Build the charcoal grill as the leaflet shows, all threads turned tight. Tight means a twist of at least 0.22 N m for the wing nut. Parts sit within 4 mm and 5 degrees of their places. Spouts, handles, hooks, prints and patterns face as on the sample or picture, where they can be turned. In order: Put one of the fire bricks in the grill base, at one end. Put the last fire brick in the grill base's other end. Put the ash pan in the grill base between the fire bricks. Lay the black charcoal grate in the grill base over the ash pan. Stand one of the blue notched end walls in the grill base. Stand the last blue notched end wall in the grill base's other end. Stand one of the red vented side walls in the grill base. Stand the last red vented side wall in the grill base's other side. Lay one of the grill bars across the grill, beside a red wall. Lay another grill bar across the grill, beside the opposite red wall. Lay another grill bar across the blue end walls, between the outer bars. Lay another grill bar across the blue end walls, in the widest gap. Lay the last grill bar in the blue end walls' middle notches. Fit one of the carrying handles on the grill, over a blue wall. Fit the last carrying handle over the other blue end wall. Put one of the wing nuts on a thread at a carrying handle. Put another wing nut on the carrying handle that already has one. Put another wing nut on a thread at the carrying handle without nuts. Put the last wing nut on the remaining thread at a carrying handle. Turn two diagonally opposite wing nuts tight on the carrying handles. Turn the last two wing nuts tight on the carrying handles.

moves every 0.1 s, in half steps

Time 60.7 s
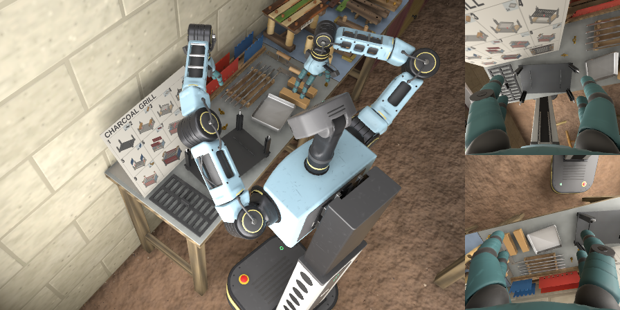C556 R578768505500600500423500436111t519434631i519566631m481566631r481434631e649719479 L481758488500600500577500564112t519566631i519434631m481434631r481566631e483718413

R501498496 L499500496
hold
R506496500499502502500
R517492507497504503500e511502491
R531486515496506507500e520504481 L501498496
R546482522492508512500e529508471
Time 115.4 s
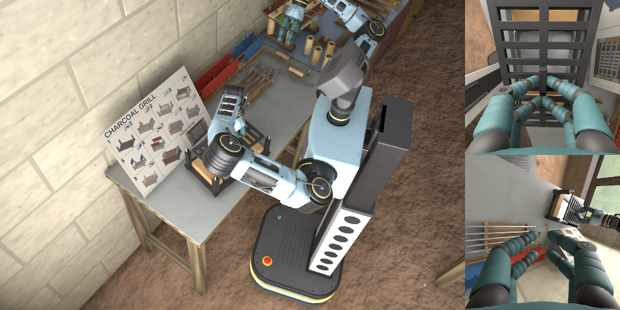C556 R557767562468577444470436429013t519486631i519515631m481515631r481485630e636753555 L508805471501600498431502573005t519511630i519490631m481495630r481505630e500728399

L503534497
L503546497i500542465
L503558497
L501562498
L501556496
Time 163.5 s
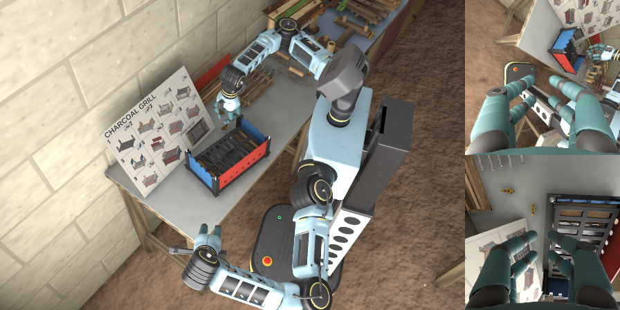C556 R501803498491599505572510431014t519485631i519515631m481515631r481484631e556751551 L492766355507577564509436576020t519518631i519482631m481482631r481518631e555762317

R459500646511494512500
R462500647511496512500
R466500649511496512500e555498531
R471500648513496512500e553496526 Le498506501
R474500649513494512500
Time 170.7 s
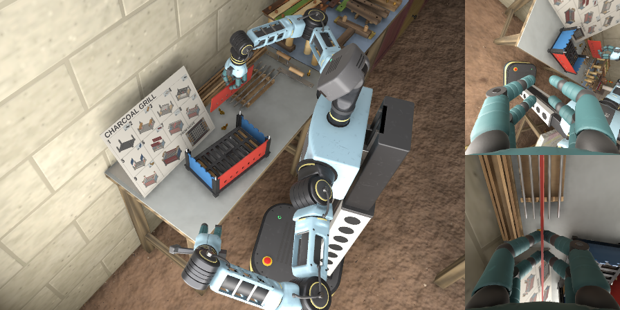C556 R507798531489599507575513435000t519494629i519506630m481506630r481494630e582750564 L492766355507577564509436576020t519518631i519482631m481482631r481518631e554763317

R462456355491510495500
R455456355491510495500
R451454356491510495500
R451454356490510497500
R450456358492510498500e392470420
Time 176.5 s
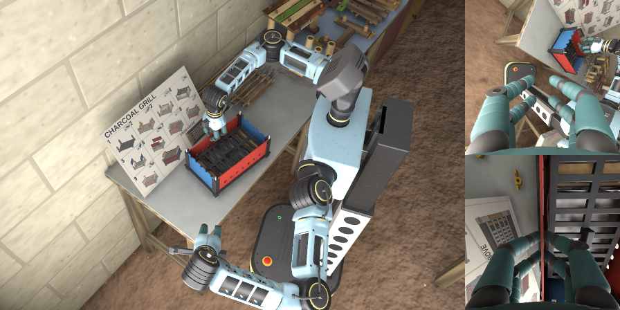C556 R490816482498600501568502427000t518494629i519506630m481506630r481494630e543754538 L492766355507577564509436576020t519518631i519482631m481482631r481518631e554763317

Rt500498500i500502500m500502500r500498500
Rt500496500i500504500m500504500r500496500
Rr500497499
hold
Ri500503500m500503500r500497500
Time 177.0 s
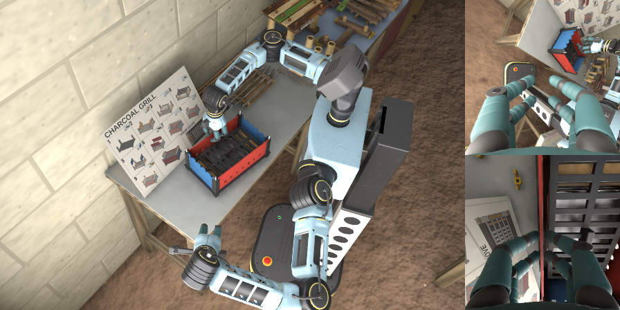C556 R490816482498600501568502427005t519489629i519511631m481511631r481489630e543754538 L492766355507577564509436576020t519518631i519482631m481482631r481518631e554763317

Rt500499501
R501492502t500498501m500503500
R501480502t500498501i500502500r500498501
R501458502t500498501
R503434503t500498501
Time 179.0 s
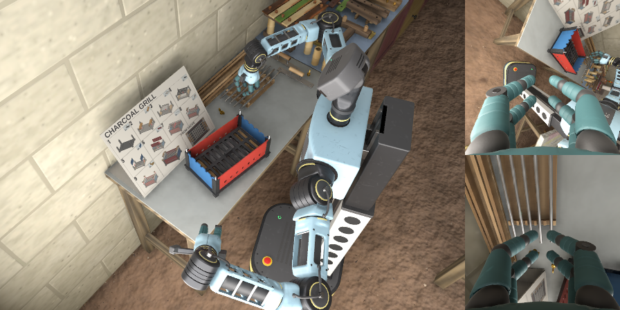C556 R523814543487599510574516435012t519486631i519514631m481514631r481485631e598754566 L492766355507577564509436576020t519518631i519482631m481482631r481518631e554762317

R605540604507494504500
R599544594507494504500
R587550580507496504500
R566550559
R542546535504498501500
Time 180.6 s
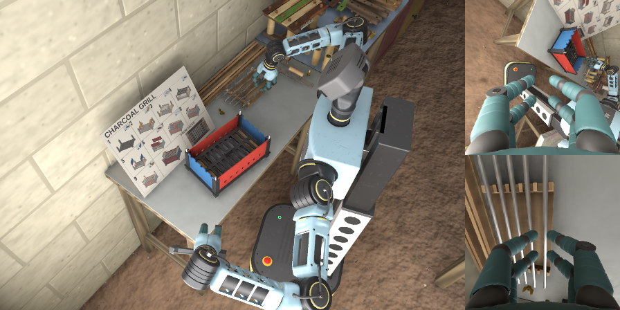C556 R540827560484598513576521439012t519486631i519514631m481514631r481485631e623755561 L492766355507577564509436576020t519518631i519482631m481482631r481518631e554762317

hold
R500508500
R498516499
R498528499
R498536499
R500536500
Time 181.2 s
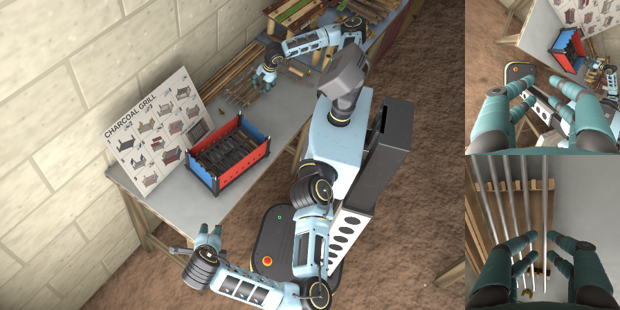C556 R540831560484598513576521439012t519486631i519514631m481514631r481485631e621755562 L492766355507577564509436576020t519518631i519482631m481482631r481518631e554762317

R502528499
R502518499
hold
hold
hold
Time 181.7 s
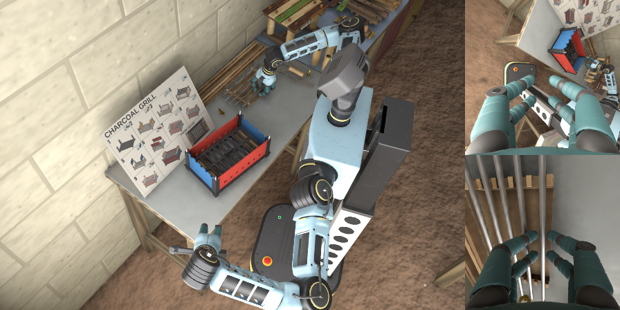C556 R539834560484598513576521439012t519486631i519514631m481514631r481485631e620755562 L492766355507577564509436576020t519518631i519482631m481482631r481518631e554762317

hold
Rt500505500i500496500m500496500r500505500
hold
Rt500505500m500496500
Rt500501500m500495500r500505500
Rt500503499i500497499m500496499r500504499
Rt500508496i500489495m500489495r500511495
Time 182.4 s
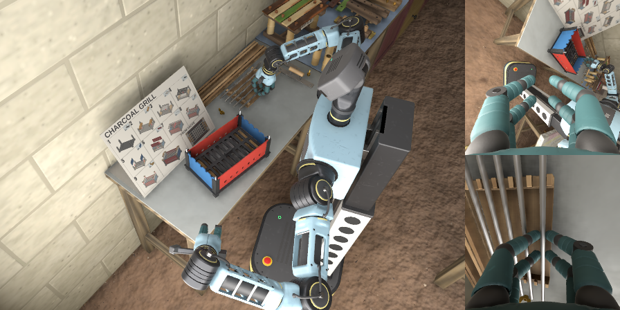C556 R539834560484598513576521439005t519490632i519512631m481511632r481490632e620755562 L492766355507577564509436576020t519518631i519482631m481482631r481518631e554762317

Rt500513493i500481491m500482490r500518490
Rt500514493i500480490m500480489r500520489
R502492501
R502480499t500512494
R496460493
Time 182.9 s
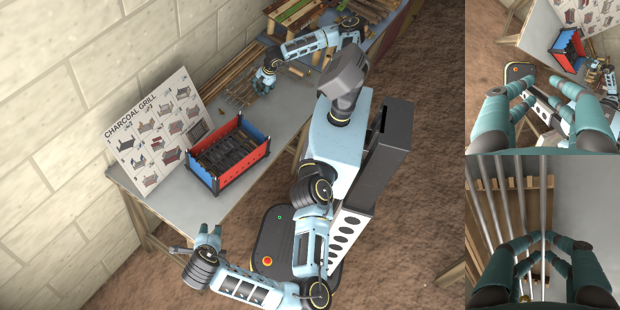C556 R540834560484598513576521439002t519492630i519510630m481510631r481491630e620755562 L492766355507577564509436576020t519518631i519482631m481482631r481518631e554762317

R482436478500502500500
R461424455
R439424432500504500500
R424434413501506502500
R415442400501506502500
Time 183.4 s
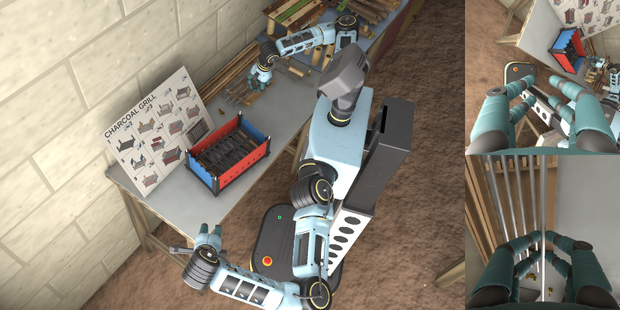C556 R532821552484598514575521437002t519492630i519510630m481510631r481491630e613755564 L492766355507577564509436576020t519518631i519482631m481482631r481518631e554762317

R413446393501506502500e370492516 Le500502500
R415448387501506502500e361486505
R420448384501506502500e358478493
R425450380501506502500
R430450377501506502500
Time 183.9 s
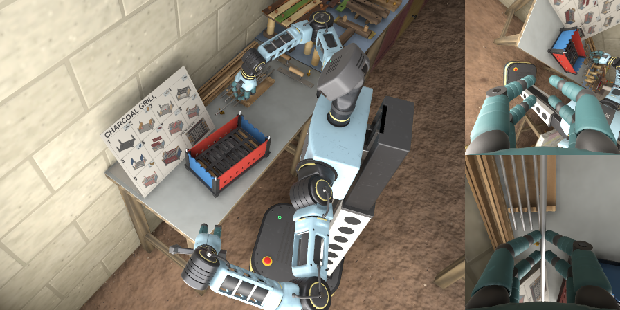C556 R515811530483597516572523434002t519492630i519510630m481510631r481491630e587753565 L492766355507577564509436576020t519518631i519482631m481482631r481518631e554763317

R433450374501506502500
R438450371501506502500
R443452368
R450452366499506502500e378472426
R455452365e384468413
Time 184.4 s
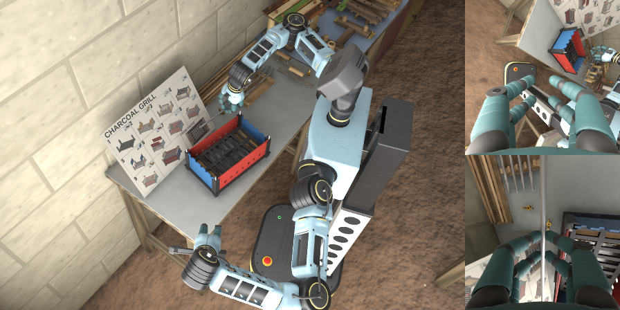C556 R503802505484597518569524432002t519492630i519510630m481510631r481491630e561748555 L492766355507577564509436576020t519518631i519482631m481482631r481518631e554763317

R457460364501506504500
R461478365
R468506382501504504500
R478538412499504502500
R489556447
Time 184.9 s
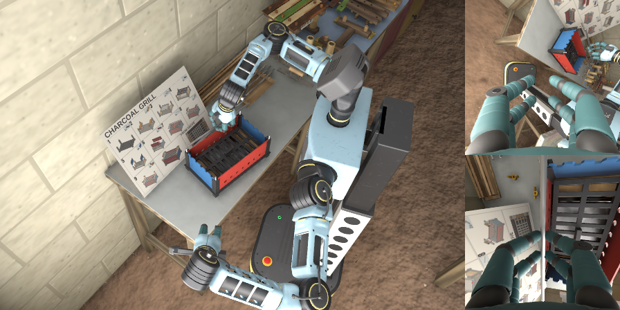C556 R495799481483597520566526430002t519492630i519510630m481510631r481491630e543745537 L492766355507577564509436576020t519518631i519482631m481482631r481518631e554763317

R495556474
R500542492
hold
hold
R502502501t500511495i500480490m500480489
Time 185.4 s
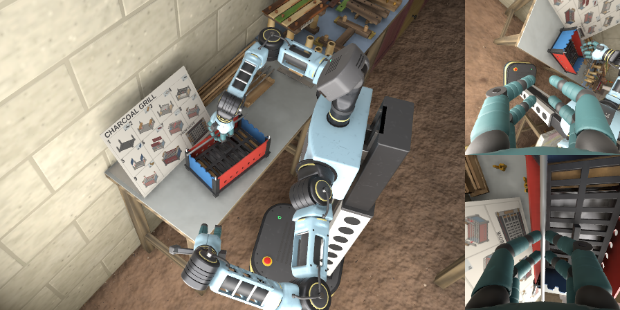C556 R495807478483597519566526429002t519492630i519510630m481510631r481491630e540749534 L492766355507577564509436576020t519518631i519482631m481482631r481518631e554763317

hold
hold
R503506503499498502500
R505512504
R507520504
R505522504500498500500
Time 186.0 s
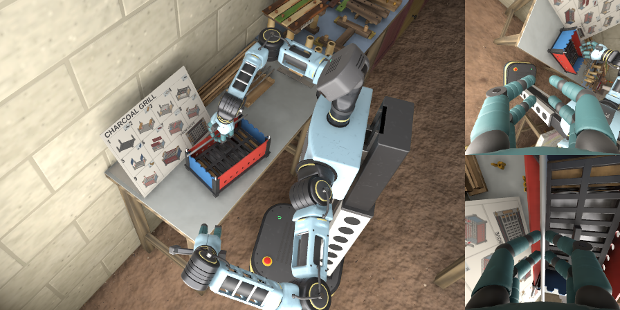C556 R495809478482597519566526430002t519492630i519510630m481510630r481491630e541750535 L492766355507577564509436576020t519518631i519482631m481482631r481518631e554763317

R503524503
R503520503
R504514501
hold
hold
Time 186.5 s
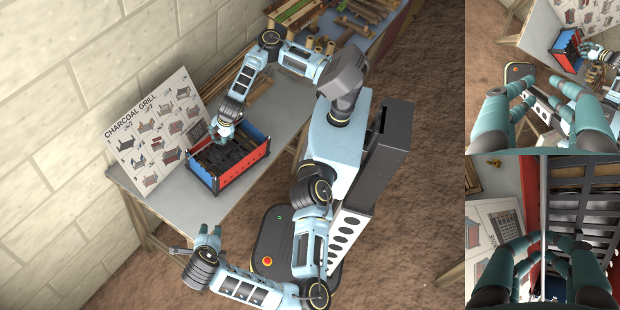C556 R495813478482597519567526430002t519492630i519510630m481510630r481491630e541751535 L492766355507577564509436576020t519518631i519482631m481482631r481518631e554763317

hold
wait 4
R503498503
hold
hold
hold
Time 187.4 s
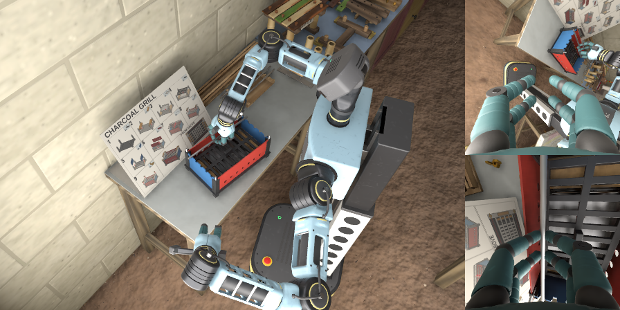C556 R495813478482597519567526430002t519492630i519510630m481509630r481491630e541751535 L492766355507577564509436576020t519518631i519482631m481482631r481518631e554763317

Rt500508497i500485493m500485493r500515493
Rt500503499i500495498m500495498r500505498
Rt500499500i500501500m500501500r500499500
Rt500497500i500503500m500503500r500497500
Ri500503500m500503500
hold
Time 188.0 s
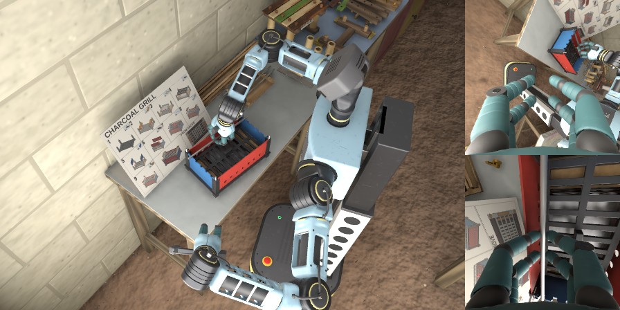C556 R495813478482597519567526430008t519489631i519513631m481512631r481488631e541751535 L492766355507577564509436576020t519518631i519482631m481482631r481518631e554763317

Rt500498500i500501500r500498500
Rt500498500
R502498501t500498500m500501500r500498500
R502486501
R503470503
R505442512
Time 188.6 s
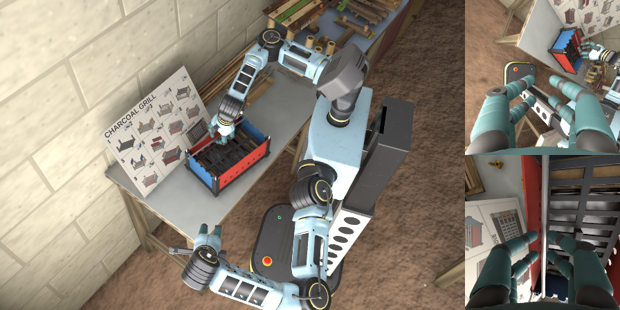C556 R495810478482597519567526430011t519486631i519514631m481514631r481486631e541751535 L492766355507577564509436576020t519518631i519482631m481482631r481518631e554763317

R510424528498498499500
R517428563497498497500
R525450597495496494500
R532482624494496492500
R536510640494496492500
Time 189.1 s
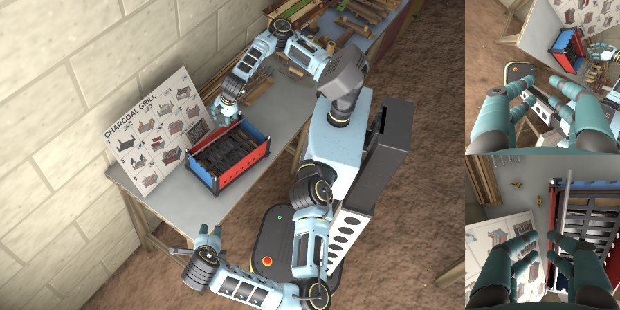C556 R498801493484598516569522431012t519486631i519514631m481514631r481486631e550747545 L492766355507577564509436576020t519518631i519482631m481482631r481518631e554763317

R536526644492496491500e603516581
R538534645492494491500e608518572
R538536645494494492500e609516562
R538536645494494492500
R538536647494496492500
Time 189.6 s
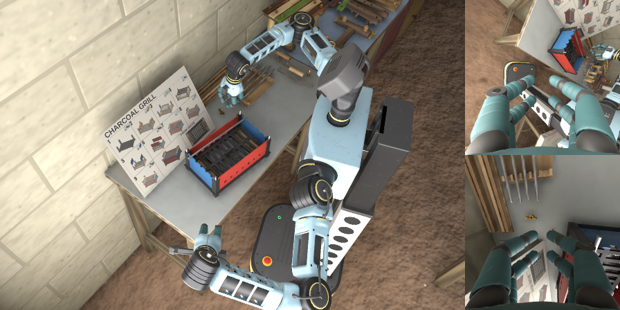C556 R505807521489599510572515433012t519486631i519514631m481514631r481486631e570750560 L492766355507577564509436576020t519518631i519482631m481482631r481518631e554763317

R538536647494496492500
R538536647494494492500
R538536647494494492500
R538536647494494492500
R538536645494494492500
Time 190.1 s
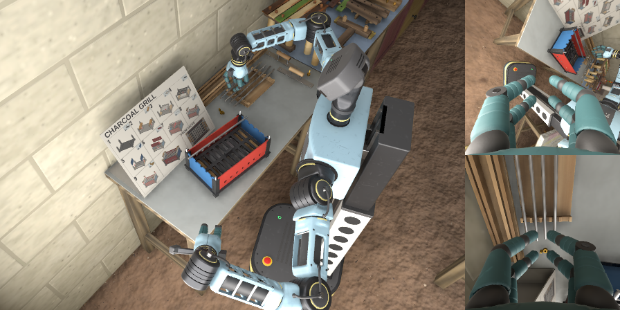C556 R511814549494600504575507435012t519486631i519514631m481514631r481486631e587754565 L492766355507577564509436576020t519518631i519482631m481482631r481518631e554763317

R538538645494496492500
R537540642494496492500
R533544627493496494500
R527548604495496494500
R519546568
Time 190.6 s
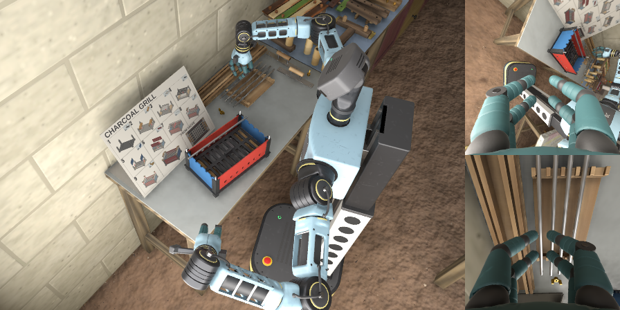C556 R517823573499600499577500437012t519486631i519514631m481514631r481486631e593756566 L492766355507577564509436576020t519518631i519482631m481482631r481518631e554763317

R510540536
R504528514
hold
hold
hold
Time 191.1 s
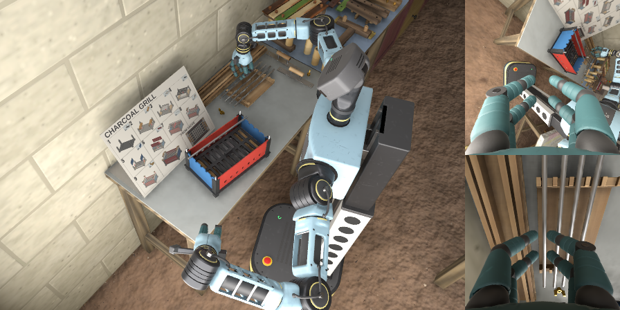C556 R518827577500600500578500437012t519486631i519514631m481514631r481486631e592757566 L492766355507577564509436576020t519518631i519482631m481482631r481518631e554763317

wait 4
R501498498
hold
hold
R501502498497500497500
R501506498492500491500
R502512499486500483500e459500496
R502516499482500478500
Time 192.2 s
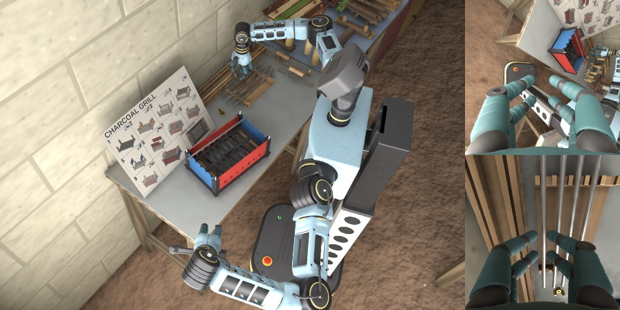C556 R518828576504600496578495437012t519486631i519514631m481514631r481486631e590757565 L492766355507577564509436576020t519518631i519482631m481482631r481518631e554763317

R501522498480500477500
R501528498483500480500
R501530498
R502530499493500494500
hold
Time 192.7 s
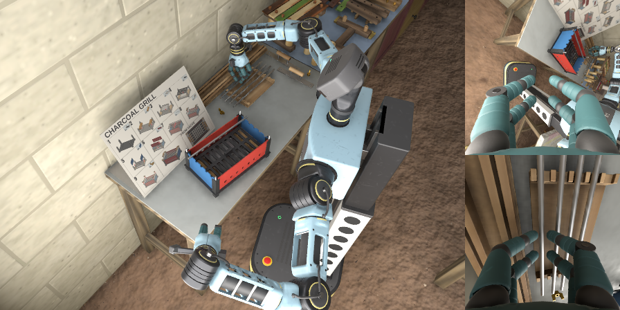C556 R518833576515598486576480438012t519486631i519514631m481514631r481486631e581759564 L492766355507577564509436576020t519518631i519482631m481482631r481518631e554763317

R502512501
hold
hold
R502500499
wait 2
Rt500504500i500496500m500495500r500504500
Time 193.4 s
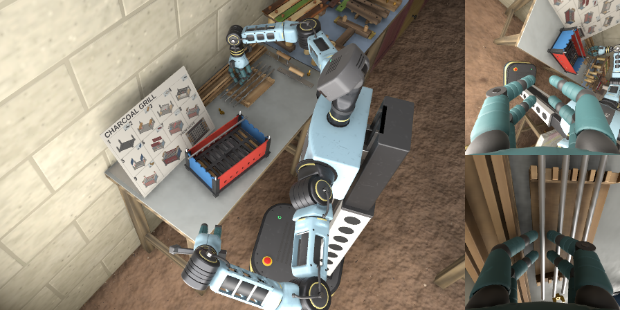C556 R518835576515598486576479438012t519486631i519514631m481514631r481486631e581760563 L492766355507577564509436576020t519518631i519482631m481482631r481518631e554763317

hold
Rt500504500r500504500
Ri500496500m500495500r500505500
Rt500502499i500497499m500496499r500503499
Rt500507497i500489495m500488495r500511495
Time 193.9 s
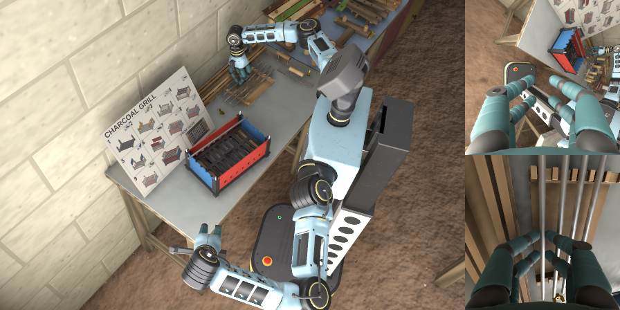C556 R518835576515598486576479438005t519489631i519511631m481510632r481489631e581760563 L492766355507577564509436576020t519518631i519482631m481482631r481518631e554763317

Rt500512494i500482491m500482490r500518490
Rt500513494i500481490m500480489r500520490
R502496501r500519490
R502484501
R501468498t500511495
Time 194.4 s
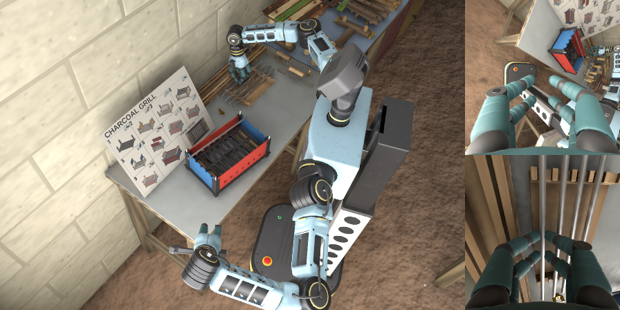C556 R518834576515598486576479439002t519491630i519509630m481509631r481491630e581760563 L492766355507577564509436576020t519518631i519482631m481482631r481518631e554763317

R498438491
R496412478
R488398450501502498500
R480400419499504498500
R472418391
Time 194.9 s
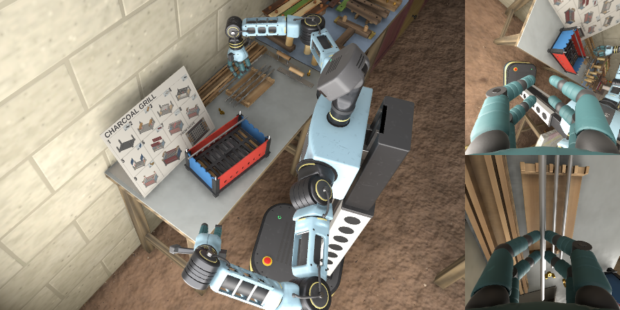C556 R516818568516598486575479438002t519491630i519509630m481509631r481491630e583756564 L492766355507577564509436576020t519518631i519482631m481482631r481518631e554763317

R467436371499504498500
R467452359498506499500e467484490
R469460351496506499500e462484489
R474464350496506499500
R479466348496506499500
